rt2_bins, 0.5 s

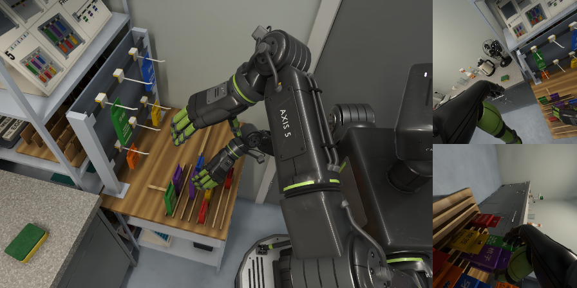R 439 -210 155, 69 -17 -71, 24 97 -1, 62, tips 15 8 124, 21 85 126, 4 85 126, -13 85 121, -28 88 109. L 422 -66 583, 0 0 -100, -100 0 0, 96, tips 15 12 123, 21 -106 124, 4 -106 125, -13 -107 122, -28 -104 102. Base. Camera 418 304 1044, -2 -59 -80, -100 -2 4

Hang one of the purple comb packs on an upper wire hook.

0 129 128 126 128 128 128 91 128 128 128 128 128 128 128 128 128 128 128 128 128 128 128 128 128 128 128 128 128 0 128 128 128 128 128 128 128 128 128 128 128 128 128 128 128 128 128 128
